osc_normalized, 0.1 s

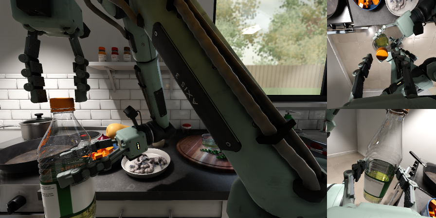R 440 -99 142, 16 97 -17, 99 -16 0, 79. L 440 -98 290, 0 0 -100, -59 -81 0, 58. Camera 134 -66 291, 70 -70 -13, -71 -71 0

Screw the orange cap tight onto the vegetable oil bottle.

[0.003, -0.014, 0.024, -0.005, -0.005, -0.020, -0.20, -0.032, 0.054, 0.054, 0.000, 0.000, 0.000, 0.00]
